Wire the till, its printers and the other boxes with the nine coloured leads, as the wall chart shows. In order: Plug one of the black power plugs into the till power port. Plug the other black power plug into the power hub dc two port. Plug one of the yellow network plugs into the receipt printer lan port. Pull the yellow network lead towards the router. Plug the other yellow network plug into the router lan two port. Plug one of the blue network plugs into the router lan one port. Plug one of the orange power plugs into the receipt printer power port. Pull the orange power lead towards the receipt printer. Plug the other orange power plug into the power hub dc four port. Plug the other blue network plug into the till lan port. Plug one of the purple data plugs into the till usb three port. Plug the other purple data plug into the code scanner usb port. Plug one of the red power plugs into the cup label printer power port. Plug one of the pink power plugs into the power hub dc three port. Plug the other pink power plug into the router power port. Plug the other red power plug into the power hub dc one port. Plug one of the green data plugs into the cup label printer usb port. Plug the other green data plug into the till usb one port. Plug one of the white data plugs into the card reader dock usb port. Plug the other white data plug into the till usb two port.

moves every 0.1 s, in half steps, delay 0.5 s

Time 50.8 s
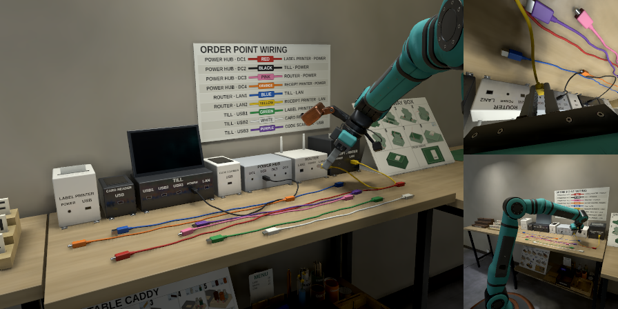C511 R569564517446582521463500407013

R528508534500550498500
R522524542500546498500
R516538552500542498500
R509544555502534500500
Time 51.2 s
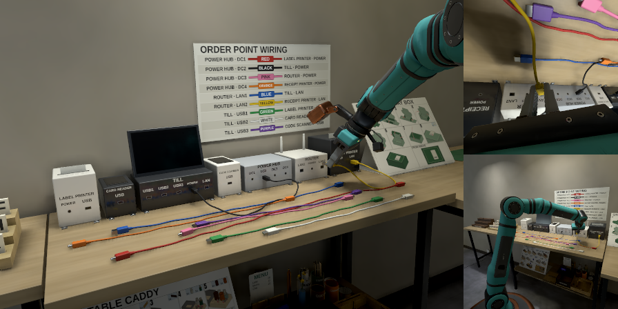C511 R574563521454582535439500421013

R502540553502526500500
R497526540502516500500
R494512526
hold
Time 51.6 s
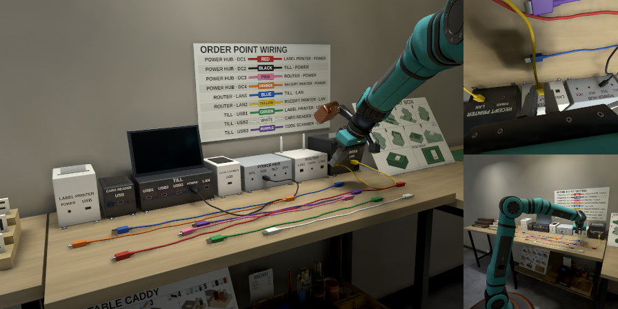C511 R579565527465582545420499440013

hold
R498498500
hold
hold
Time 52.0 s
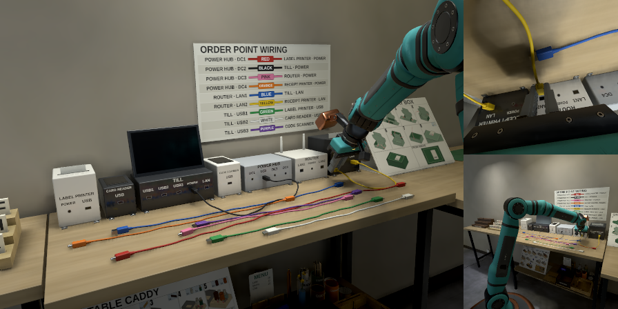C511 R580572536473582551411500454013

hold
R496494509495502497500
R493494522493502496500
R491494531491500496500
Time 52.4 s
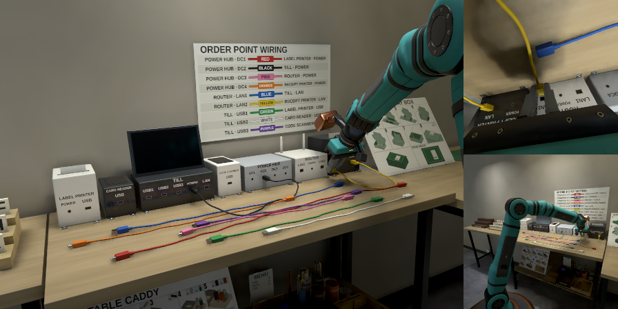C511 R579572537474582551411500455013

R489496531493500496500
R488494529
R485496526
R487498522
R488498517
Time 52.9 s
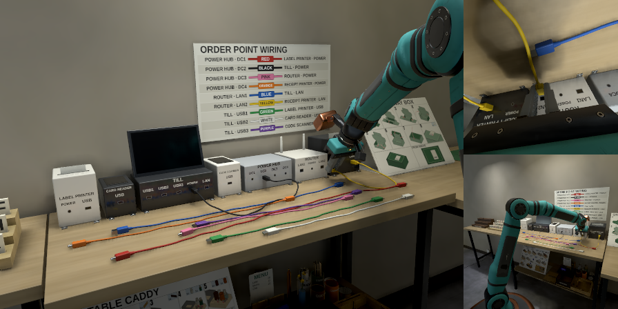C511 R579572539475583550410500455013

R493498512
hold
hold
hold
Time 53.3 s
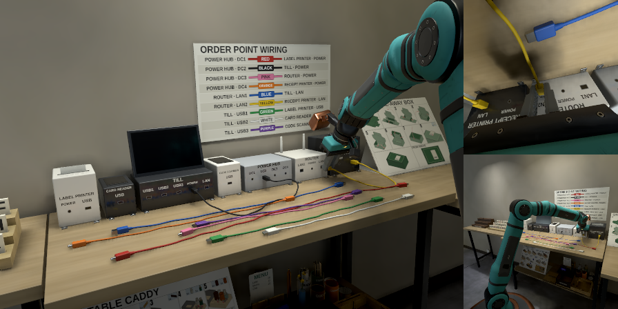C511 R577572544477585547411500455013

R495498505
R494500508
hold
R494500508
